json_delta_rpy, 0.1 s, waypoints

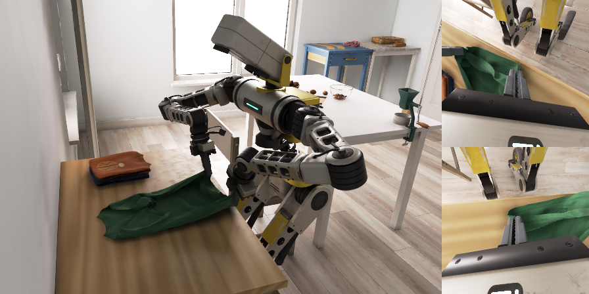R 247 -63 60, -13 24 -96, -3 97 25, 3. L 242 135 65, -13 -48 -87, -4 87 -48, 3. Base. Camera 803 1041 710, -44 -80 -41, -88 47 3

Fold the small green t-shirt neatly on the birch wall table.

{"right": {"position": {"x": -1.5, "y": -9.7, "z": 0.8}, "rotation": {"roll": 2.7, "pitch": 1.1, "yaw": 0.3}, "grip": 0.02}, "left": {"position": {"x": 0.5, "y": 4.5, "z": 0.0}, "rotation": {"roll": -1.1, "pitch": 0.6, "yaw": -0.8}}, "base": {"forward": -0.1, "left": 0.0, "turn_left": 0.0}}
